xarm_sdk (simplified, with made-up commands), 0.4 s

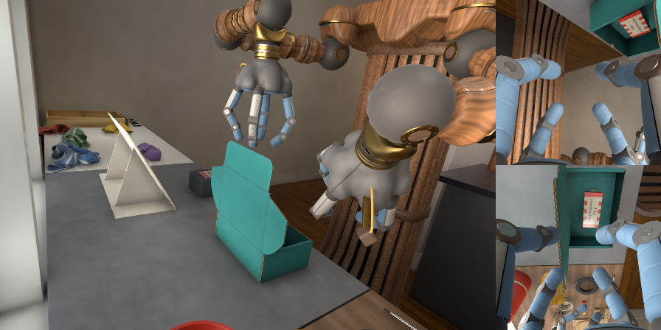R 642 50 1188, -1 0 -100, -69 72 0, 68, tips 0 -44 179, 44 0 179, 0 44 179, -44 0 179. L 597 299 1124, -53 -51 -68, 83 -16 -53, 68, tips 0 43 179, 44 0 179, 0 -44 179, -44 0 179. Base. Camera 1061 598 1323, -57 -77 -29, -82 56 11
right.set_servo_cartesian([641.6, 50.5, 1187.8, 179.8, -0.5, -136.3])
right.set_gripper_position(297)
right.move_thumb(0.0, -44.2, 178.7)
right.move_index(43.7, 0.1, 178.8)
right.move_middle(0.0, 43.7, 178.7)
right.move_ring(-44.0, 0.1, 178.9)
left.set_servo_cartesian([597.1, 298.5, 1124.0, -142.0, 30.7, 100.6])
left.set_gripper_position(296)
left.move_thumb(0.0, 43.4, 179.0)
left.move_index(43.7, 0.0, 178.8)
left.move_middle(0.3, -44.1, 179.0)
left.move_ring(-43.6, -0.3, 178.9)
base.move(0.0, 0.0, 0.0)

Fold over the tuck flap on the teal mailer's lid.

right.set_servo_cartesian([640.4, 49.9, 1172.7, 180.1, -0.1, -136.4])
right.set_gripper_position(298)
right.move_thumb(0.0, -43.9, 178.7)
right.move_index(43.5, 0.1, 179.0)
right.move_middle(0.0, 44.1, 178.8)
right.move_ring(-44.4, 0.1, 179.0)
left.set_servo_cartesian([596.7, 298.2, 1124.0, -142.0, 30.7, 100.6])
left.set_gripper_position(298)
left.move_thumb(0.0, 42.6, 179.0)
left.move_index(43.0, 0.0, 178.7)
left.move_middle(0.3, -44.3, 178.9)
left.move_ring(-43.3, -0.3, 178.9)
